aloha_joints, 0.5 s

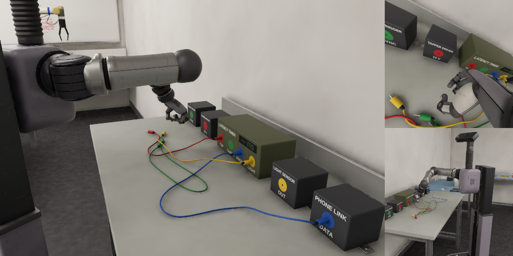R joints 95 38 71 106 62 79 -42, 519 -77 903, 9 33 -94, 53 -82 -23, 10, tips 15 23 91, 15 55 92, 6 36 62, -8 34 56. Torso joints 784. Base. Camera -336 -860 1292, 73 60 -33, 63 -78 -1
[1.664, 0.664, 1.243, 1.858, 1.088, 1.385, -0.736, 0.12, 0.015, 0.023, 0.091, 0.015, 0.055, 0.092, 0.006, 0.036, 0.062, -0.008, 0.034, 0.056, 0.784, 0.000, 0.000, 0.000]

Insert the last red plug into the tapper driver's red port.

[1.641, 0.596, 1.177, 1.863, 0.846, 1.018, -1.145, 0.12, 0.015, 0.023, 0.091, 0.015, 0.055, 0.092, 0.006, 0.036, 0.062, -0.008, 0.034, 0.055, 0.783, 0.000, 0.000, 0.000]
